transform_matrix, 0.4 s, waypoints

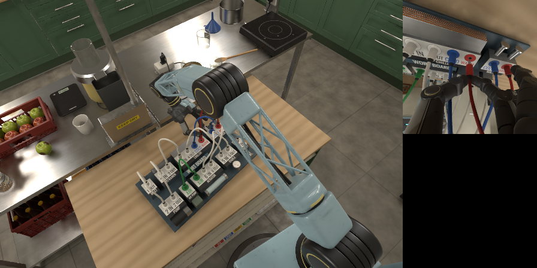R 736 57 127, -52 -29 -80, 49 -87 0, 3, tips 0 -14 176, 30 94 176, 0 12 178, -30 95 176. Base. Camera 121 306 1087, 51 -22 -83, -48 -87 -7
matrix: 0.699 0.487 -0.524 0.736 0.393 -0.873 -0.288 0.057 -0.598 -0.004 -0.801 0.127; gripper: 0.003; thumb: 0.000 -0.014 0.176; index: 0.030 0.094 0.176; middle: 0.000 0.012 0.178; ring: -0.030 0.095 0.176
base: 0.000 0.000 0.000

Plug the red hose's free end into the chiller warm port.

matrix: 0.699 0.488 -0.523 0.737 0.393 -0.873 -0.289 0.055 -0.597 -0.003 -0.802 0.118; gripper: 0.000; thumb: 0.000 0.017 0.157; index: 0.030 0.094 0.177; middle: 0.000 -0.036 0.144
